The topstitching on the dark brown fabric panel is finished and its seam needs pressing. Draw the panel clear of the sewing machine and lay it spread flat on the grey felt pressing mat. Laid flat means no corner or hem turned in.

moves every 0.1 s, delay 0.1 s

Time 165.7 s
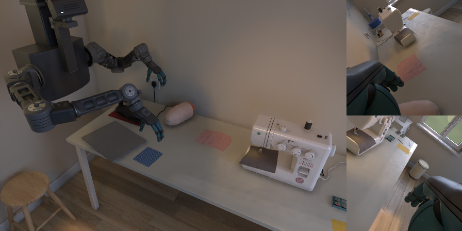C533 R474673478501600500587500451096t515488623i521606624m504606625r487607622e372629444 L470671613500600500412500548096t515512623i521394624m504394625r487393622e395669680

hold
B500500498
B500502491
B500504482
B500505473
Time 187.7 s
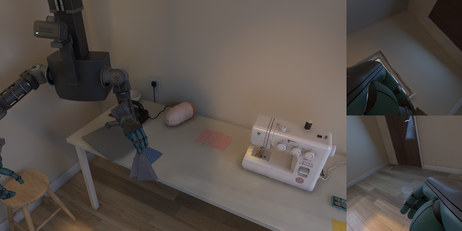C533 R336701419575566494492500400047t515516624i521578625m504578625r488579622e257676526 L461667439541571443468570564000t515458624i522449626m505452626r488453622e435718542

R501501500499503487500 L448499485499509501500e496496492
R502502502499504487500 L447500486499509501500e499495492
R503502503499504487500 L447499488499509501500e495495491
R503502504498504487500 L446499489499509501500e496494490
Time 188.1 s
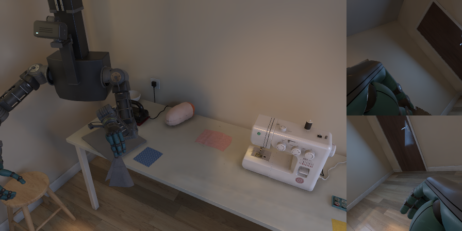C533 R337701419586551489487500401047t515516624i521578625m504578625r488579622e256682529 L439667433532571437475571566000t515458624i522449626m505452626r488453622e433716538

R502501504498504487500 L446499490499509502500e497493489
R502502505498505487500 L447499492499509502500e493494489
R503501507498505487500 L447498494499509501500e497492488
R502502508497505487500 L446499495500509501500e494492489
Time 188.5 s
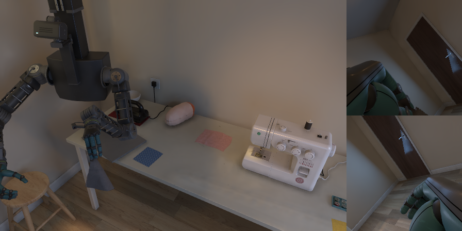C533 R339701421592534482481500402047t515516624i521578625m504578625r488579622e255688534 L416666428523570433482571568000t515458624i522449626m505452626r488453622e431714533

R503502508497506487500 L446499496500509501500e495490488
R503502509497506487500 L445499498499509502500t506460476e494490487
R504502511497506488500 L447499500499509501500e497489486
R504501511497506489500 L451499501499509501500e497489487
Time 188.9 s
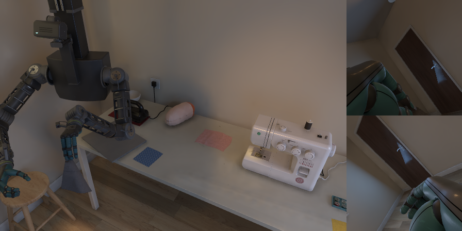C533 R339701424595515473473500404047t515516624i521578625m504578625r488579622e257697540 L392666427513570430489571569000t515458624i522449626m505452626r488453622e428709528

R503501510497505490500 L457499501499508501500e499488487
R502501508497504492500 L467500501500506501500e501488488
R500500505498503494500 L476500501500504501500e500492492
R500500502 L488500501
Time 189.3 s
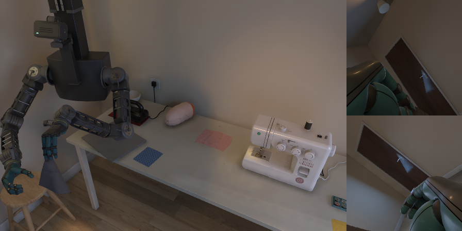C533 R340701428594502466466500406047t515516624i521578625m504578625r488579622e262708547 L375665427506570428495572569000t515458624i522449626m505452626r488453622e428705523

hold
hold
R500500500
L500500500
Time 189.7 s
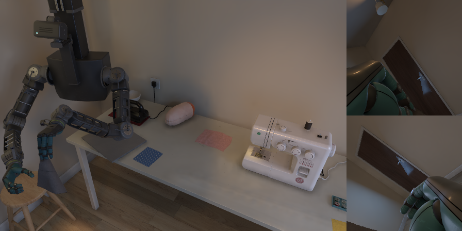C533 R340701428594500466466500406047t515516624i521578625m504578625r488579622e263708547 L373666427505570428495572569000t515458624i522449626m505452626r488453622e428705523

hold
B500500502
B501499506
B503499511
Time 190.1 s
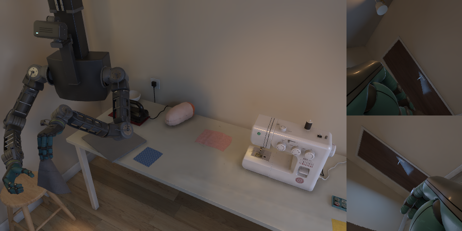C533 R341701428594500466466500406047t515516624i521578625m504578625r488579622e263708547 L374666427505570428495572569000t515458624i522449626m505452626r488453622e428705524

B504498516
B505497521
B507497526
B509497531
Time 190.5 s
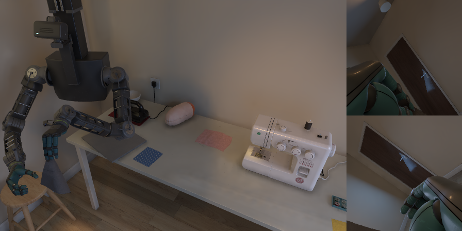C533 R348701426596500471471500404047t515516624i521578625m504578625r488579622e265708539 L382666427509570429491572569000t515458624i522449626m505452626r488453622e431705526

B510495536
B511493540
L499500500 B513492545
B516491549
